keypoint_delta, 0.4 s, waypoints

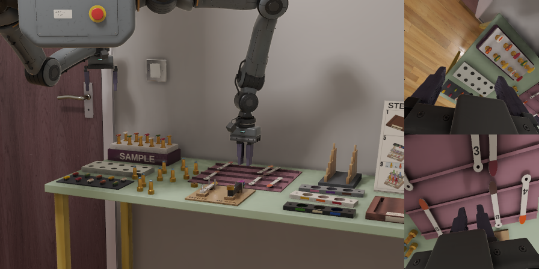R 148 518 2186, -1 100 0, 89 1 -45, 21. L -384 299 2482, 0 100 0, 99 0 13, 94. Base. Camera 582, 0 19 98, 100 0 0

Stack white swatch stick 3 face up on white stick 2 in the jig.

R579513599502500501500500497 L500500500 B500500500
